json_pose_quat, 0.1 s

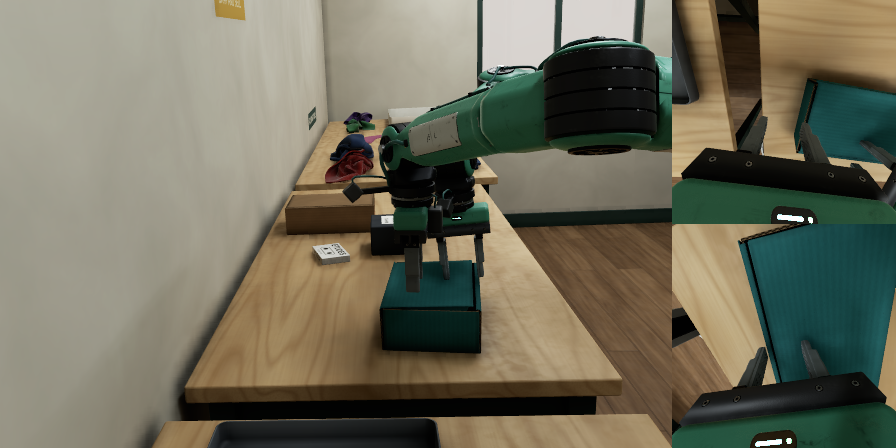R 536 17 898, -10 0 -99, 99 3 -10, 50. L 604 206 952, -1 -1 -100, 3 -100 1, 48. Base. Camera 488 1194 1316, 23 -94 -26, -97 -22 -5
{"right": {"position": [0.536, 0.017, 0.898], "rotation": [0.038, -0.694, -0.718, 0.033], "gripper": 0.050}, "left": {"position": [0.604, 0.206, 0.952], "rotation": [0.004, 1.000, 0.013, -0.003], "gripper": 0.048}, "base": [0.000, 0.000, 0.000]}

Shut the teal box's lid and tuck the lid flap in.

{"right": {"position": [0.536, 0.017, 0.891], "rotation": [0.055, -0.693, -0.717, 0.055], "gripper": 0.051}, "left": {"position": [0.602, 0.207, 0.952], "rotation": [0.004, 1.000, 0.014, -0.001]}, "base": [0.000, 0.000, -0.001]}
